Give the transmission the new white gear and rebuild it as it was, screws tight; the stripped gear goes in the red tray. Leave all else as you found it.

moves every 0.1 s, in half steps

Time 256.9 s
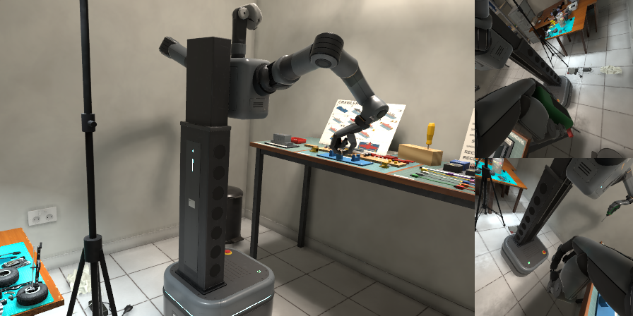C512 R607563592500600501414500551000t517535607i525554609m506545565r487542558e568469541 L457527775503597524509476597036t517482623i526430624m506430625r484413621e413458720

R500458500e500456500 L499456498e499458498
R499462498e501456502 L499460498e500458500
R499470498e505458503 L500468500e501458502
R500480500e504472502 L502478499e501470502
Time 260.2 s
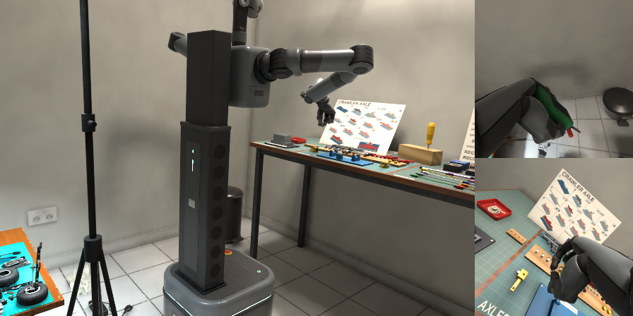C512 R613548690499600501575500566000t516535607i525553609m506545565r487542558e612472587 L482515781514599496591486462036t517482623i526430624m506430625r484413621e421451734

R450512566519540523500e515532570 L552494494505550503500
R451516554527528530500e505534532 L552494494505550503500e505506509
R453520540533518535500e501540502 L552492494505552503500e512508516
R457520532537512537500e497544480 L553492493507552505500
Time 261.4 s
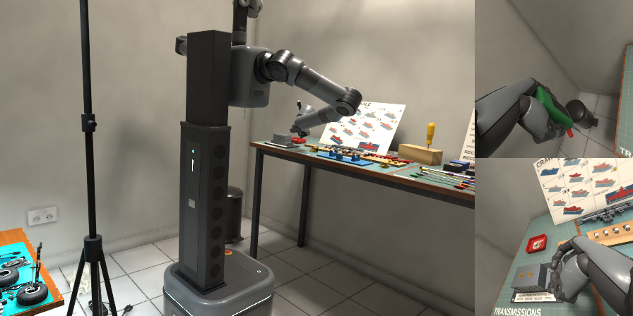C512 R581562720446553566584527547000t516535607i525553609m506545565r487542558e605511591 L518514775500600499497499400036t517482623i526430624m506430625r484413621e428454743

R473540527507502505500 L562506466501552502500
R477542526e479544525 L564510459500552500500
R483536521t502503499e483532524 L568512453499552498500
R487530516e487524518 L568512451499552498500
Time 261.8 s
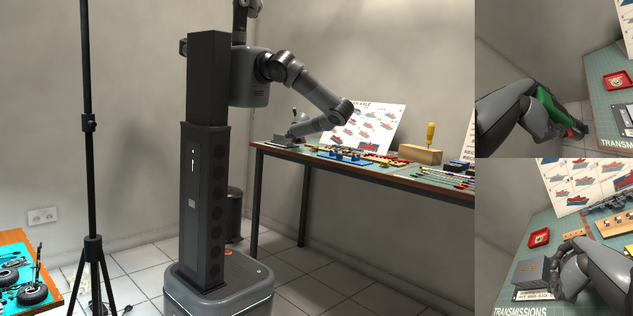C512 R576570725446551567584527547000t517535607i525553609m506545565r487542558e600522595 L532517766499600500459500409036t517482623i526430624m506430625r484413621e432456747

R492518509 L568512451500550500500
R495508504 L567514452500550500500
L567514452499552498500
L567512452499552498500
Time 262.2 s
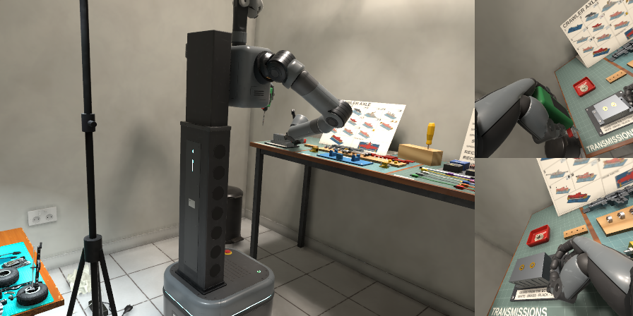C512 R575572726446551567584527547000t517535607i525553609m506545565r487542558e599524597 L546520756499600500428499431036t517482623i526430624m506430625r484413621e440459753

L559510455499546498500
L547508465500536497500
L529504479502522499500
hold
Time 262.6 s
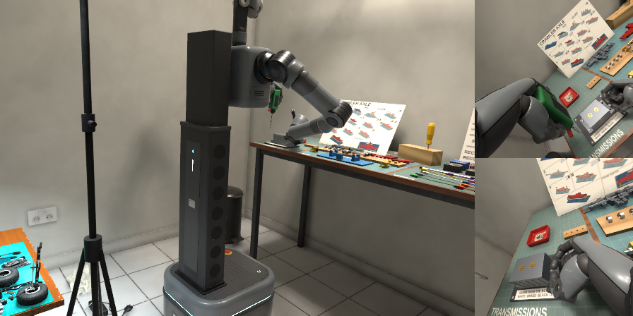C512 R576572726446551567584527547000t517535607i525553609m506545565r487542558e599524597 L555522750500600501414500449036t517482623i526430624m506430625r484413621e447463757

hold
L497498500499500498500
hold
hold
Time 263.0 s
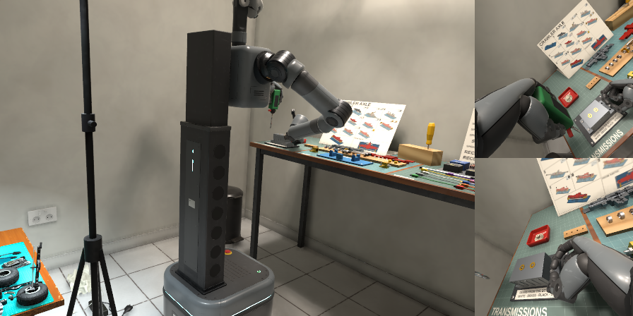C512 R575572726446551567584527547000t517535607i525553609m506545565r487542558e599524597 L555522750500600500414500449036t517482623i526430624m506430625r484413621e447463757

R498504501
R497508502e488516497
R494510502503498500500e482522497
R494510502e483520498
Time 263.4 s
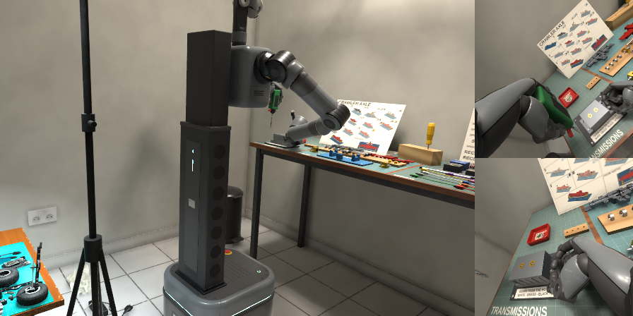C512 R575574727446550567584527548000t517535607i525553609m506545565r487542558e597526597 L555522750500600500414500449036t517482623i526430624m506430625r484413621e447463756

R495510504e487516500
R497508502
R498506501 L502496499
R498506501
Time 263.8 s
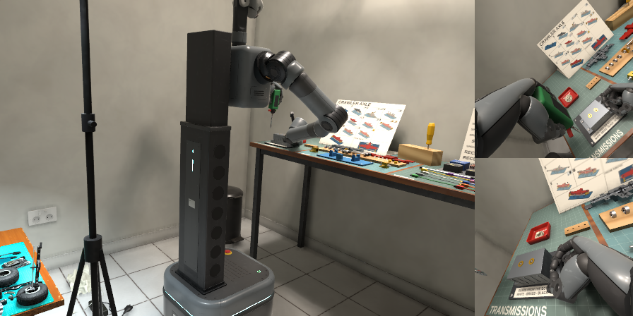C512 R574576727446550567584527548000t517535607i525553609m506545565r487542558e595529597 L555522750500600500414500449036t517482623i526430624m506430625r484413621e447463757

R499506498
R499504498 L499498498
R500504497
R502502499
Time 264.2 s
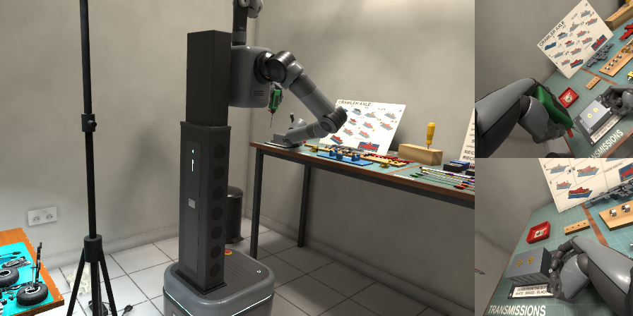C512 R574577727446550567584527548000t518535607i524552608m506545565r487542558e594529597 L555522749500600500414500449036t517482623i526430624m506430625r484413621e447463757

R503500498t500503499i500498499m500499501r500500501
R502500496i500499500m500499502r500499502
R502500496
R502500496m500500502r500499502
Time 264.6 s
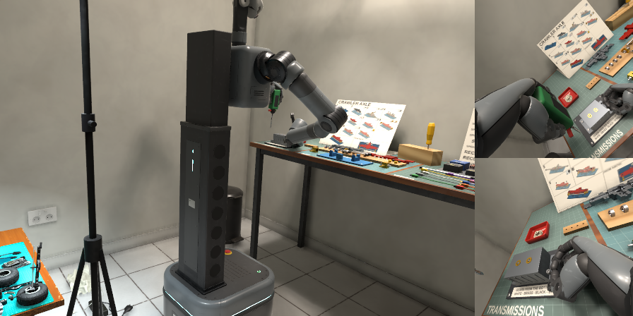C512 R574577727446550567584527548000t518537607i524551607m506544567r487541559e594529596 L555522749500600500414500449036t517482623i526430624m506430625r484413621e447463757

R502500499t500501500i500499500r500500501
R498502501
Rt500502500i500498500m500500499
Rt500502499i500498499r500501499
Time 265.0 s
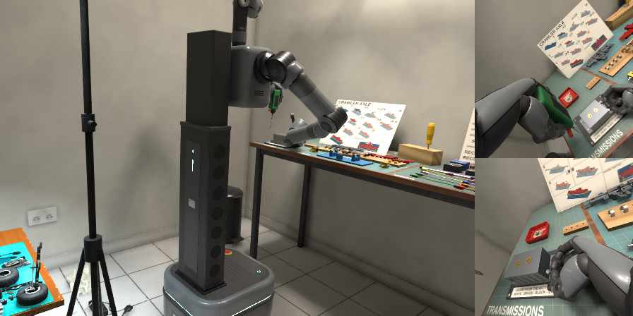C512 R575577727446550567584527548000t518538607i524550608m506544567r487541560e594529596 L555522749500600500414500449036t517482623i526430624m506430625r484413621e447463757

Rt500503499i500498499m500500498
Ri500498499r500501498
Rt500501500i500499500r500500499
Rt500502499i500498499
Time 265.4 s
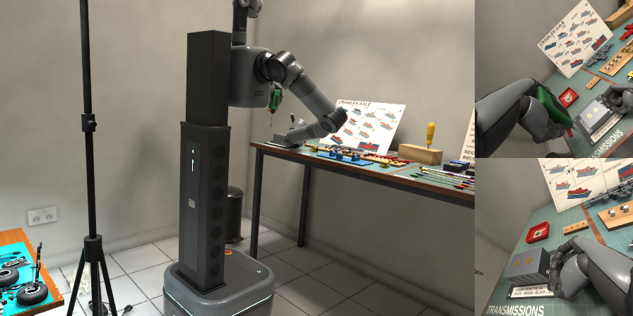C512 R574577727446550567584527548000t518538606i524550608m506544566r487542558e594529596 L555522749500600500414500449036t517482623i526430624m506430625r484413621e447463757

hold
R502500496t500503499
R503500495
Rt500501500i500499500
Rm500500501r500500501
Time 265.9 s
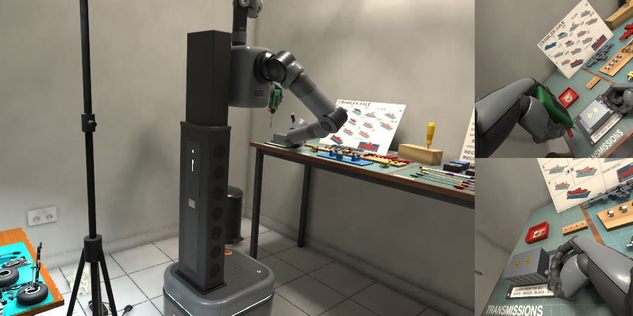C512 R575577726446550567584527548000t518538606i524550608m506544566r487542559e595529596 L555522749500600500414500449036t517482623i526430624m506430625r484413621e447463757

Rm500500502r500499502
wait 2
R499498498m500500501r500500501
R496496498t499499500i500501500m500500502r500500502
R496496498t500495501i501507501m500500504r500500504
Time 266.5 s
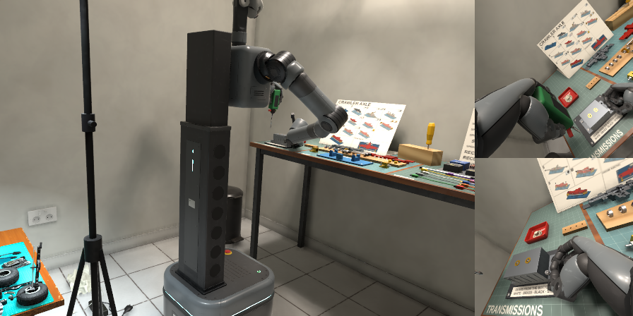C512 R575577726446550567584527548000t517538607i524550608m506544569r487541561e595529595 L555522749500600500414500449036t517482623i526430624m506430625r484413621e447463757

R496494498t500492501i501512501m500500506r500499505
R497496500t500492500i501511500r500499504
Rt500495500
Rr500500501
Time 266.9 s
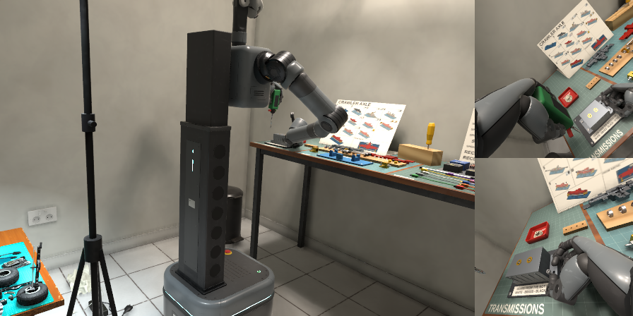C512 R574576726446550567584527548007t517529607i525563609m506544574r487540566e595529595 L555522749500600500414500449036t517482623i526430624m506430625r484413621e447463757

hold
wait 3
R498498501
R495498504
R494500505
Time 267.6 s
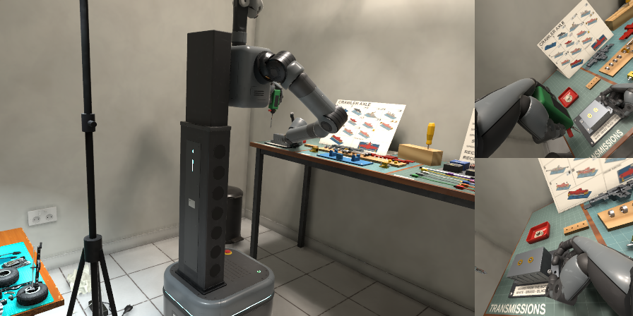C512 R574576726446550567584527548008t517529607i525563609m506544575r487540567e595529596 L555522749500600500414500449036t517482623i526430624m506430625r484413621e447463757

R494500505
R497498505
R497498505
R497500502
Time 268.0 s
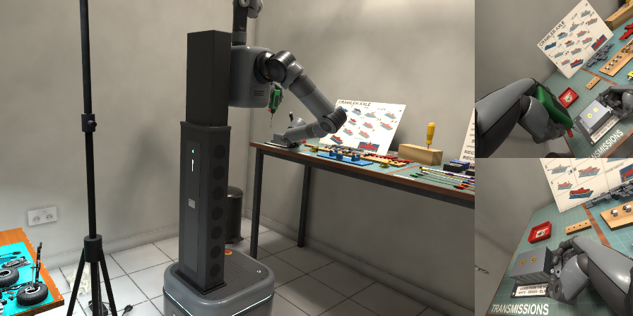C512 R573576728446550567584527548008t517529607i525563609m506544575r487540567e594530597 L555522749500600500414500449036t517482623i526430624m506430625r484413621e447463757

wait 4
R497500500
hold
hold
Rt500503500i500498500
Rt500505500i500496500
Ri500496500
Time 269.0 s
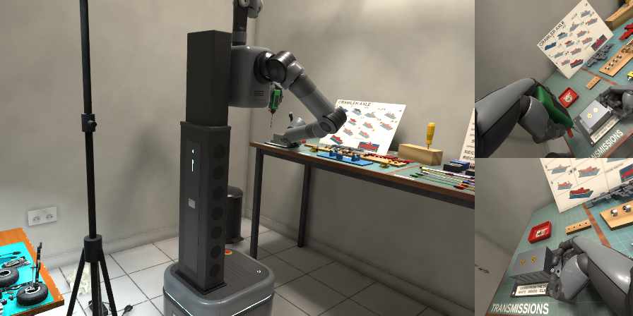C512 R573576728446550567584527548006t518530607i525562609m506544575r487540567e594530597 L555522749500600500414500449036t517482623i526430624m506430625r484413621e447463757

Rt500498500i500495500
Rt500498500i500496501
Ri500496501
Ri500495500
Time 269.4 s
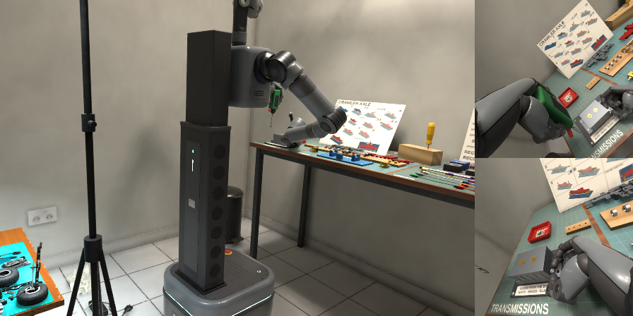C512 R573576727446550567584527548004t517530608i525556609m506544575r487540567e594530597 L555522749500600500414500449036t517482623i526430624m506430625r484413621e447463757

Ri500495500
Rt500503499i500499499
Rt501506499i500498499m500500499r500500499
Rt501507498m500500497r500500497
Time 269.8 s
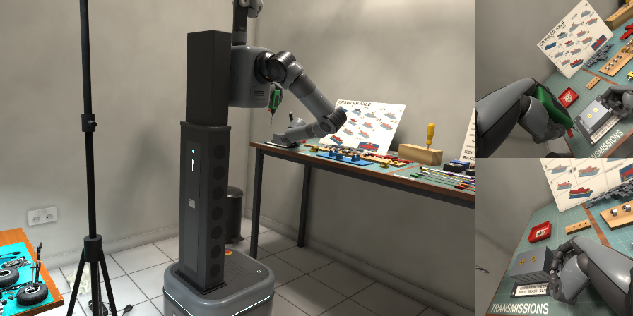C512 R572576727446550567584527548000t517531608i524552608m506544574r487540567e594530597 L555522749500600500414500449036t517482623i526430624m506430625r484413621e447463757

Rt501505499i500498499
Rm500500497r500500497
Ri500497499m500500497r500500497
Rm500500497r500500497
